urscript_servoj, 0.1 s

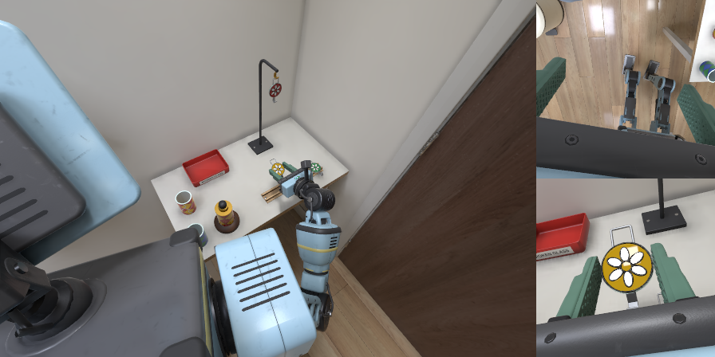R joints 22 21 38 120 -113 63 -35, 487 -449 131, 92 26 -30, 27 -96 0, 49. L joints 166 35 -100 75 -57 115 -137, 493 252 491, 0 0 -100, 0 -100 0, 110. Torso joints 360. Base. Camera 8 -223 808, 54 -21 -81, -33 -94 2
servoj([0.3824, 0.3616, 0.6616, 2.1014, -1.9640, 1.0922, -0.6146]) # right
rq_move(142) # right
servoj([2.8963, 0.6148, -1.7489, 1.3011, -1.0032, 2.0100, -2.3846]) # left
rq_move(0) # left
set_torso([0.360])
set_base([0.000, 0.000, 0.0000])

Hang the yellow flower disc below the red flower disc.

servoj([0.4506, 0.3523, 0.7027, 2.0356, -1.8344, 1.0284, -0.7250]) # right
rq_move(156) # right
servoj([2.8966, 0.6144, -1.7487, 1.2994, -1.0034, 2.0110, -2.3853]) # left
set_base([0.000, 0.000, 0.0002])
